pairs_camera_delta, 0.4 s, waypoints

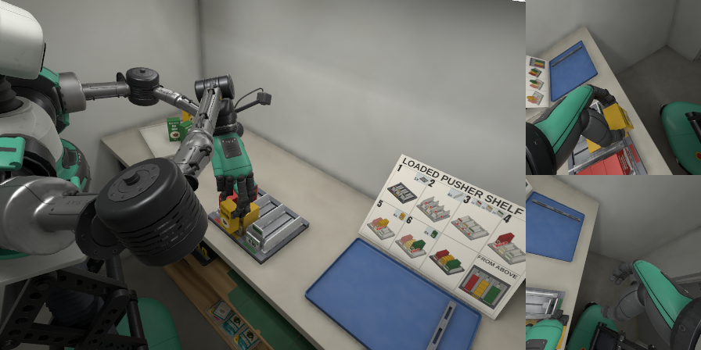R -55 34 680, -9 69 72, 40 69 -60, 51, tips 15 14 124, 24 80 126, 6 80 125, -10 40 66, -22 39 60. L -96 94 889, -33 77 55, -66 -60 45, 45, tips 15 -17 124, 24 -76 125, 7 -77 125, -11 -43 56, -22 -42 50. Base. Camera 772, 6 -80 -60

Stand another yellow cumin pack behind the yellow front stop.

R: position x=+0 y=+0 z=+0 grip=-1 thumb thumb_x=+0 thumb_y=+0 thumb_z=+0 index index_x=+0 index_y=+1 index_z=+0 middle middle_x=+0 middle_y=+1 middle_z=+0 ring ring_x=+0 ring_y=+0 ring_z=+0 little little_x=+0 little_y=+0 little_z=-1 | L: position x=+6 y=-7 z=+10 rotation rx=+1.3 ry=-0.7 rz=-1.7 grip=-15 thumb thumb_x=+4 thumb_y=-41 thumb_z=-14 index index_x=-2 index_y=+23 index_z=-6 middle middle_x=-1 middle_y=+22 middle_z=-7 ring ring_x=+0 ring_y=+0 ring_z=+0 little little_x=+1 little_y=+1 little_z=+1 | base forward=+0 left=+0 turn_left=+0.0
